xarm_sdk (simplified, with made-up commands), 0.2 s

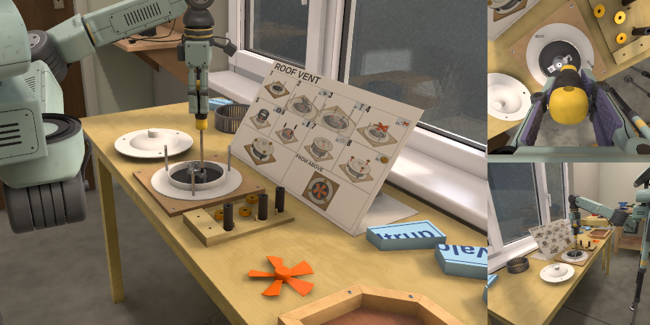R 626 274 225, 0 0 -100, -54 -84 0, 35. Base. Camera 135 -740 568, 47 78 -40, 86 -51 1
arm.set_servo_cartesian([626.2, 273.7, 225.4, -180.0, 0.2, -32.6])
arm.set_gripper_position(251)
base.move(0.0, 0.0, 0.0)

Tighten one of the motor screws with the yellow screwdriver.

arm.set_servo_cartesian([626.6, 274.1, 222.5, -179.9, 0.2, -60.7])
arm.set_gripper_position(184)
base.move(0.0, 0.1, 0.0)
